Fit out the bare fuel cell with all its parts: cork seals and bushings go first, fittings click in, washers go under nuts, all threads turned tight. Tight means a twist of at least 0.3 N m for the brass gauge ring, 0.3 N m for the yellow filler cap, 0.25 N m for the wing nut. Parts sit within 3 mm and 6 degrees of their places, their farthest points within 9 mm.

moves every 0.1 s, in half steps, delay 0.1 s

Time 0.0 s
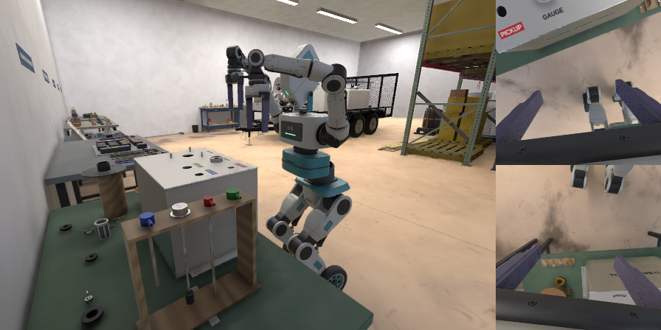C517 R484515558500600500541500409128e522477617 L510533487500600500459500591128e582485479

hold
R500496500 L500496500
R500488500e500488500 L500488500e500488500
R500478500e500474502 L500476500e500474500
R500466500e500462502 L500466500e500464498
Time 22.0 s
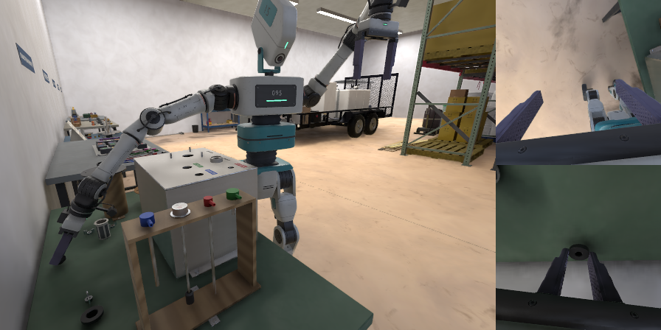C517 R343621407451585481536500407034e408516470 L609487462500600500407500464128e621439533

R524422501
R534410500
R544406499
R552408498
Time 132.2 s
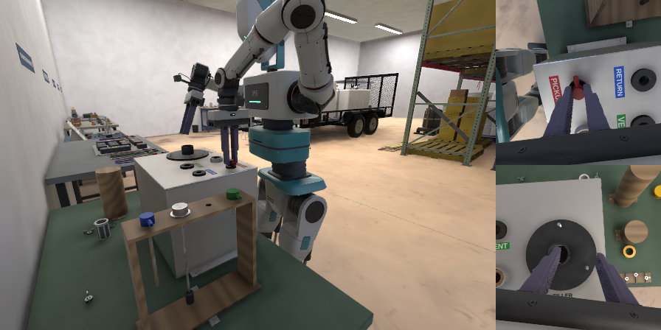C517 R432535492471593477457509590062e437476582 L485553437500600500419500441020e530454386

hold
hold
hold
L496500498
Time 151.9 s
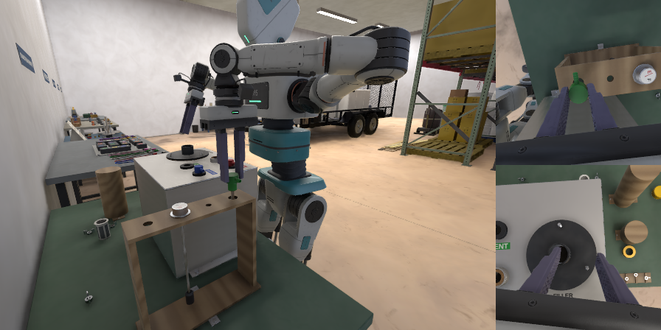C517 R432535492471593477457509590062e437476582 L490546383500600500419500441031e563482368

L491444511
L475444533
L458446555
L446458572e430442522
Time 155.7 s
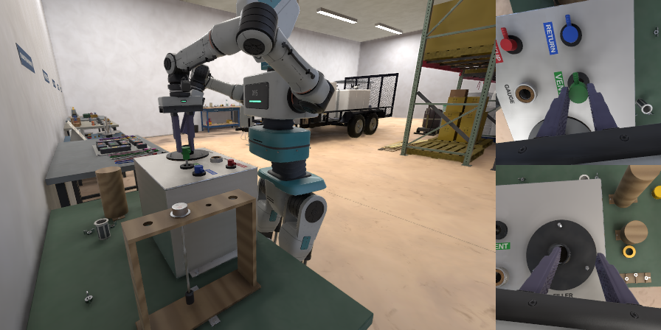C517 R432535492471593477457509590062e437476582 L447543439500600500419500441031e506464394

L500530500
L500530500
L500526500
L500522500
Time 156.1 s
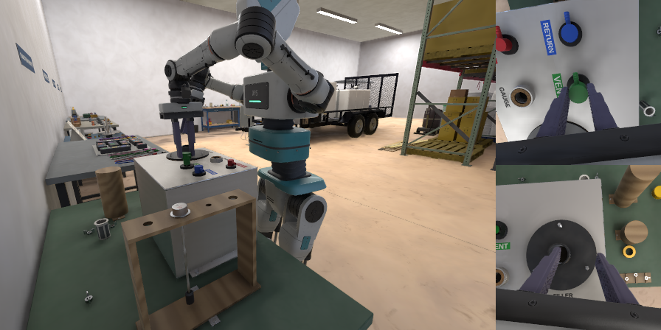C517 R432535492471593477457509590062e437476582 L447549439500600500419500441031e505467394

L500522500
L500520500
L500514500
hold
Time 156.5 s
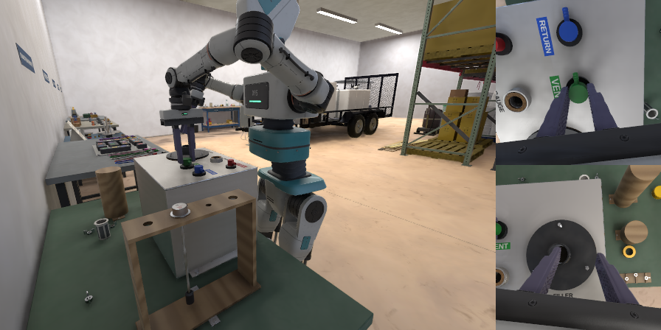C517 R432535492471593477457509590062e437476582 L447553439500600500419500441031e504469393

hold
hold
L500514500
L500524500
L500534500e496506500
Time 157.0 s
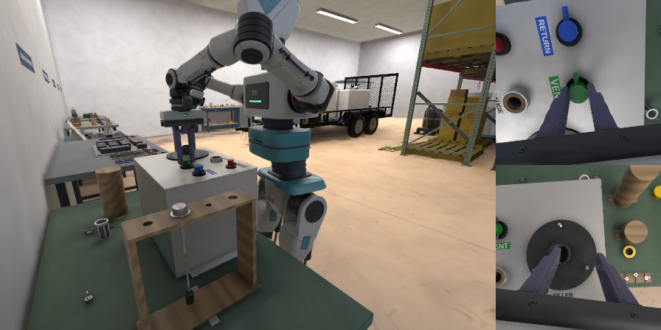C517 R433535492471593476457509590062e437476582 L447553439500600500419500441031e504469393

L500542498
hold
L502544498
hold
hold
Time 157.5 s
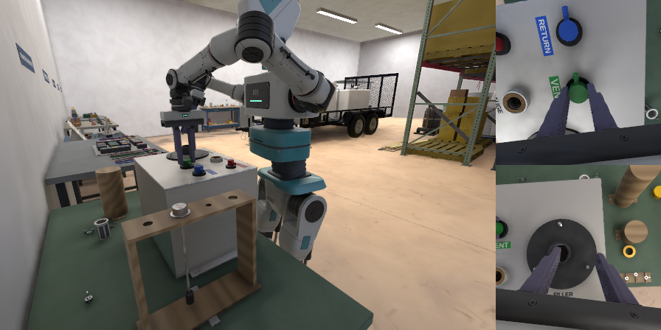C517 R433535492471593476457509590062e437476582 L447553439500600500419500441031e504468394

L500532498
L500522498
L500510498
L500500498
L500498500
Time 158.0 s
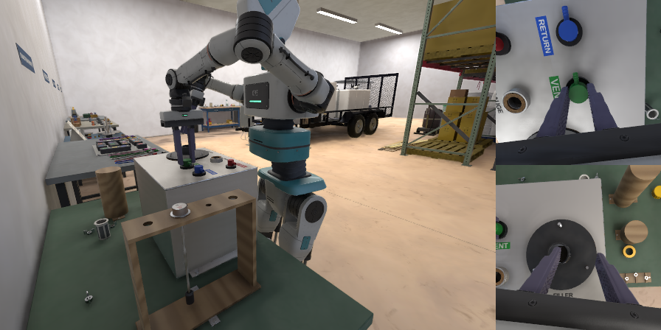C517 R432536492471593476457509590062e437476582 L447553439500600500419500441031e504468394

hold
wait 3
L500500498500500500515
hold
hold
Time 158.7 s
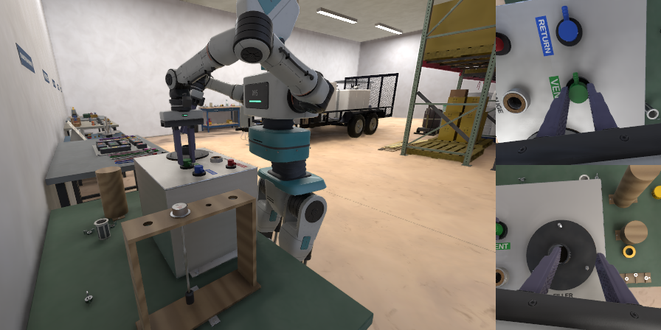C517 R432535492471593476457509590062e437476582 L447553439500600500419500441031e504468394

hold
L500502500
hold
hold
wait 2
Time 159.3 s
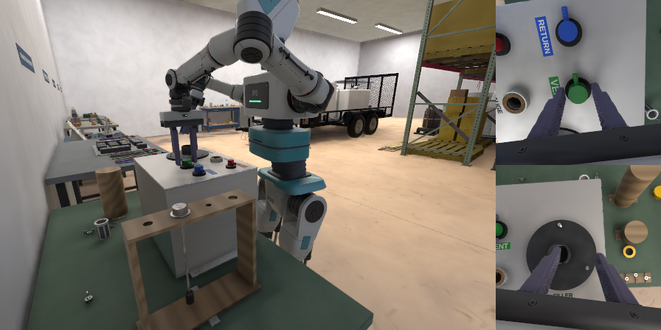C517 R432535492471593477457509590062e437476582 L447554439500600500419500441046e504468394

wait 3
R489500505 L500486502
R473500513502500502500 L500470500
R454500523504502504500 L501452492500502500500
R439500531506502503500 L504442479500504500503
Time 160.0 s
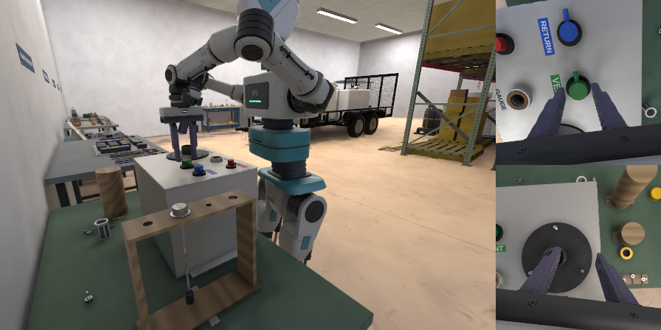C517 R427535495470593478457507590062e437477584 L448548439500600500419500442046e506466394

R431502534506502503500 L509446453500508500500
R433502532506500503500 L514462426500514500500
R448500524504500504500 L516482410500518500500e550504456
R468498516502502504500 L518496403500518500500e550510458
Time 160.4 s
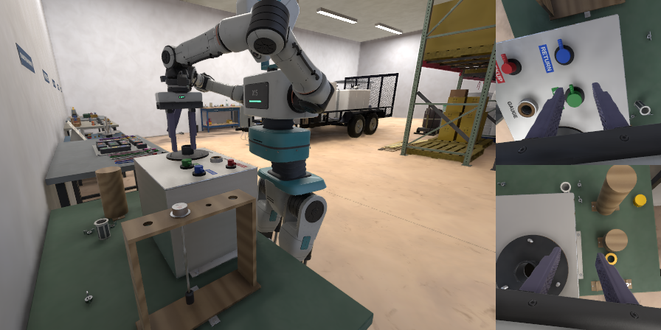C517 R413535501468593482457503590062e439480588 L450539424500600500414500450049e515465386

R483500508 L519506401500518500500
L518512403500520500500
L518516403498520498500
L518518403498518498500
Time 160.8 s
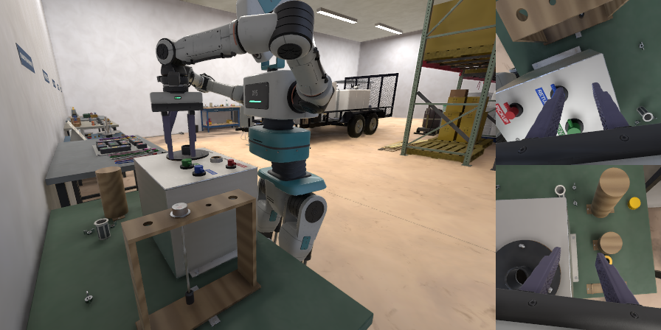C517 R411535502467593483458502591062e439481589 L454541403500600501407500463049e525470378

L518518405498518500500
L518518405500518500500e536518478
L518518403500520500500e530516483
L516518406498520500500
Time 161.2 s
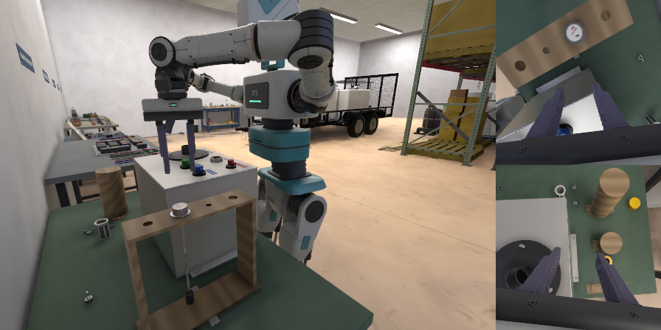C517 R411535502467593483458502591062e439480588 L458545382500600501403500476049e533475373

L516518412498518500500
L515516420498516500500
L511512438498512500500
L506508459498508500500
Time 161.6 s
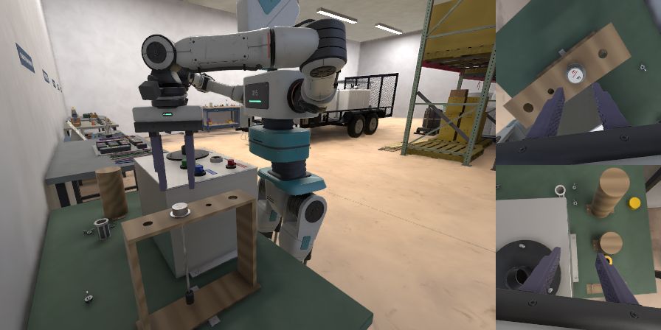C517 R411535502467593483458502591062e439480588 L462548365500600500401500488049e537479370

L502504480
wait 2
L500500502500500500500
L500502502
L502514502
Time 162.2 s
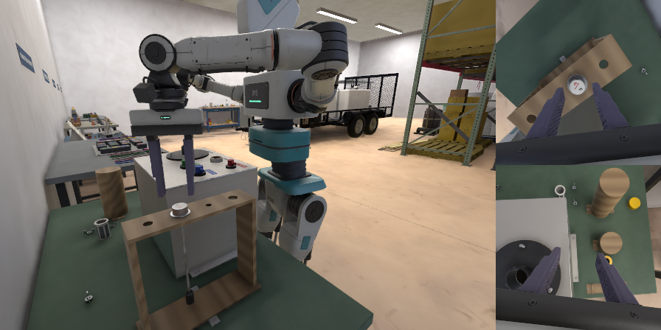C517 R411535502467593483458502591062e439480588 L462549363500600500401500489049e537480370

L502526502
L502534504
L502534504
L500530502
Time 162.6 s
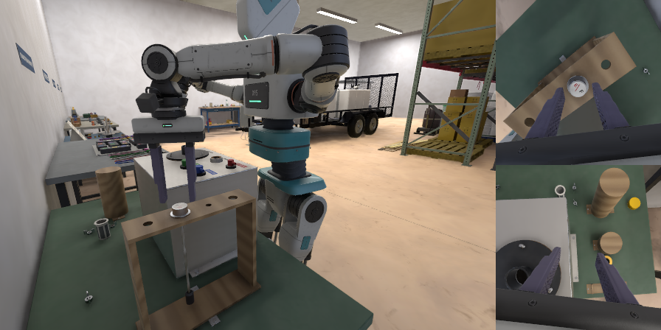C517 R411535502467593483458502591062e439480588 L463555363500600500401500490049e537482369

L500524502
L500516500
hold
hold
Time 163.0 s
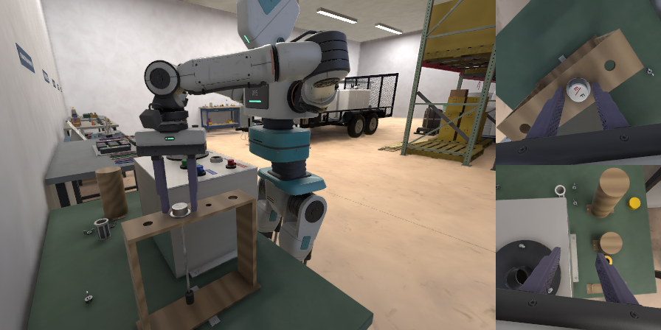C517 R411535502467593483458502591062e439480588 L463559363500600500401500489049e537484369

L500498500500500500460
L500500500500500500460
L500500500500500500460
hold
L500500500500500500466
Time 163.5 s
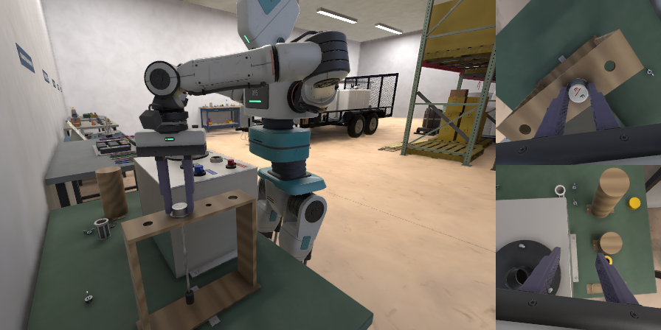C517 R411535502467593483458502591062e439480588 L463559363500600500401500489032e537484369

hold
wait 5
L500484500e500484504
L500468500e500480504
L500454502
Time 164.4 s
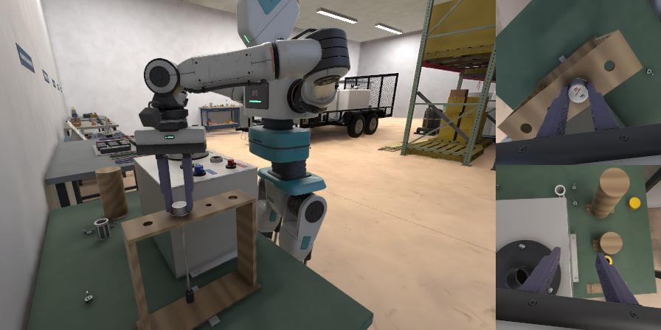C517 R411535502467593483458502591062e439480588 L463556363500600500401500489032e537481369

L500448500
L500446500
L500446500
L500446500
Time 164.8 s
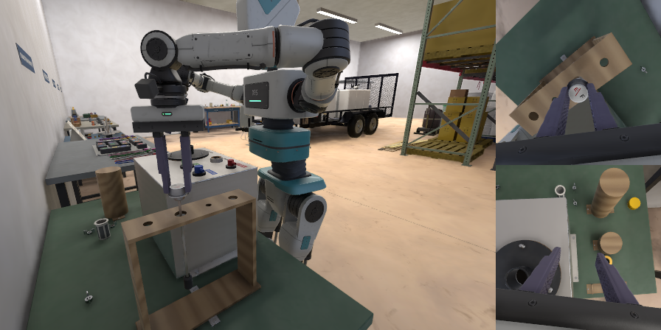C517 R411535502467593483458502591062e439480588 L463545364500600500401500489032e538478370

L500446500
L500446500
L500446500
L500446500
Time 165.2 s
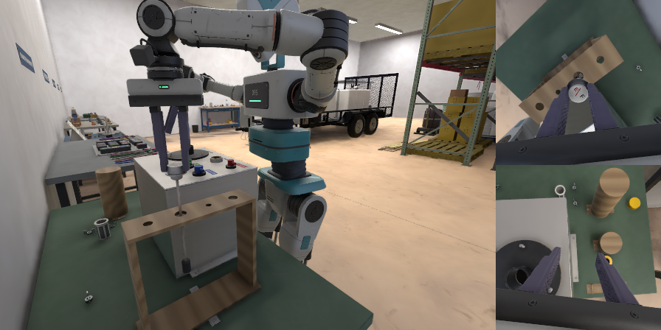C517 R411535502467593483458502591062e439480588 L463533363500600500401500489032e537474372

L500448500
L500448500
L500446500e489474513
L500446500e490472515
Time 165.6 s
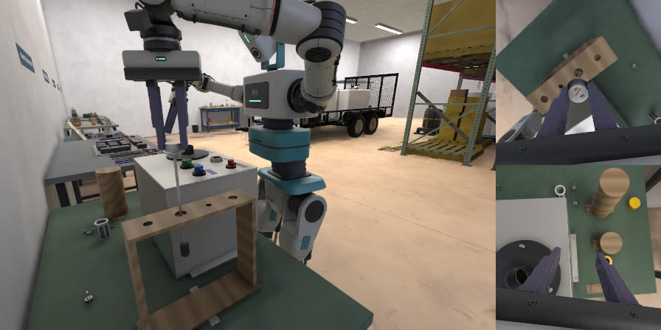C517 R411536502467593483458502591062e439480588 L463521363500600500401500490032e536470374

L500446500
L500448500
L500448500
L500446500
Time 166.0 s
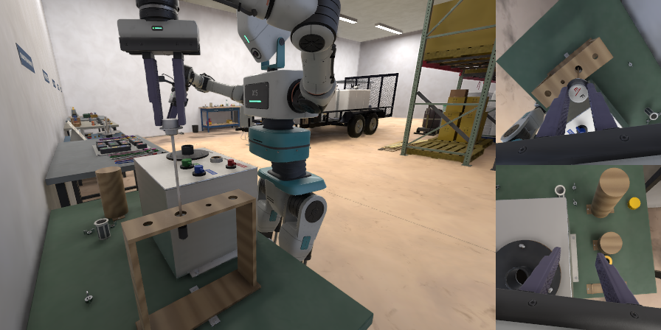C517 R411535502467593483458502591062e439480588 L463510363500600500401500489032e533465377

L500446500
L500448502
L500448502
L500446500e481470526
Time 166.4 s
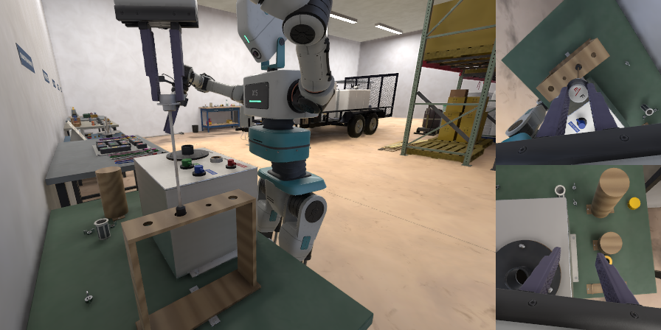C517 R411535502467593483458502591062e439480588 L463498364500600500401500489032e530461381

L500446500e479464532
L501444506e480464536
L502444516e484460540
L505446542e502454540
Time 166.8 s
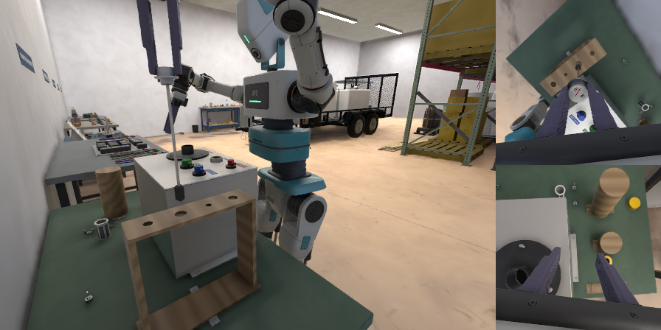C517 R411536502467593483458502591062e439481588 L463486365500600500401500489032e526453389

L510448569e518452534
L512460591e529460523
L513476601e532468515
R500500500 L511488603e530476513
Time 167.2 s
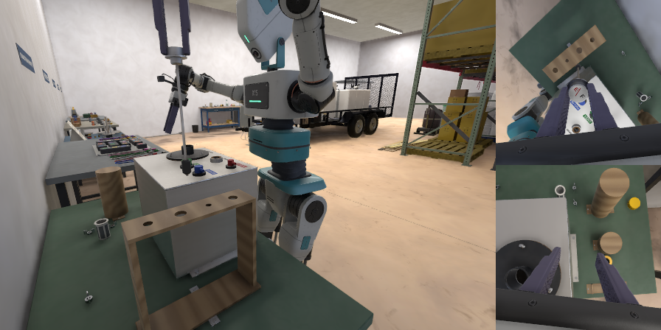C517 R411535502467593483458502591062e439480588 L465477383500600499401500490032e532444394

L512492605e522480514
L512496607e516480516
L510500608e512480521
L508504608e507480523
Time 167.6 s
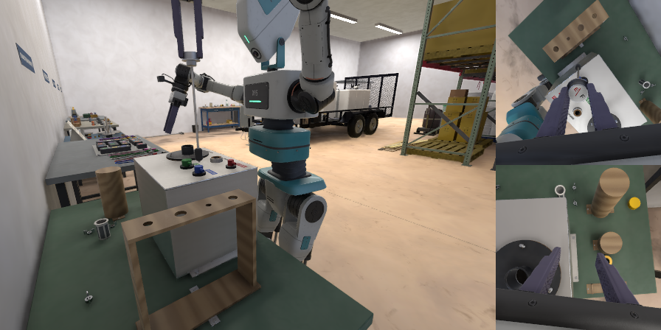C517 R411535502467593483458502591062e439480588 L467477406500600499401500489032e536439398

L508508606e503480526
L508512606e499482528
L507514604e495482531
L505516604e492482535
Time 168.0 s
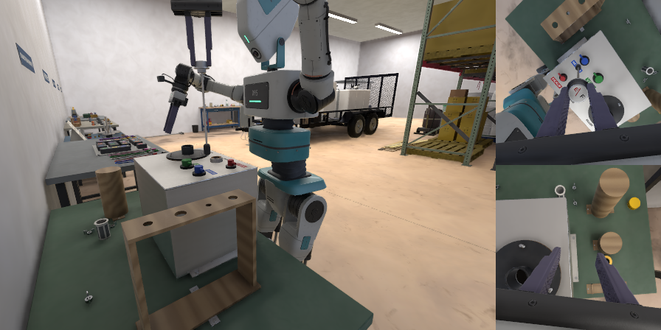C517 R411535502467593483458502591062e439480588 L469479429500600500401500489032e536435405

L505518604e488482538
L505520600e482490534
L504520590
L503516568
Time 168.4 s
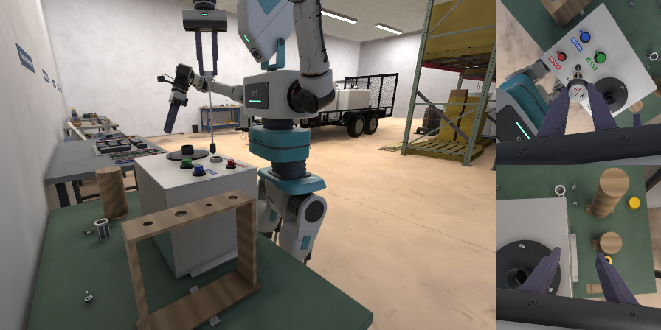C517 R411535502467593483458502591062e439481588 L470483451500600500401500489032e532432413

L503510546
L500504522
hold
hold
